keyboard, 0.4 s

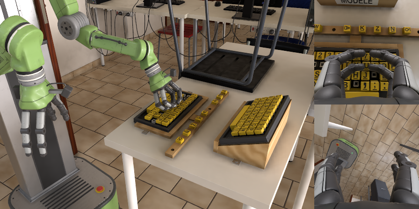R -297 443 621, 2 100 1, -11 1 -99, 126, tips 18 -74 147, 18 74 147, -18 74 147, -18 -74 147. L 45 597 981, 48 83 -30, -54 0 -84, 7, tips 18 13 130, 18 -10 130, -18 -12 130, -18 12 130. Base. Camera 653, -2 51 86, 100 4 0

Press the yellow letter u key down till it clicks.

L> f8 x1 thumb 0 0 1 index 0 -3 1 middle 0 -2 1 ring 0 1 1
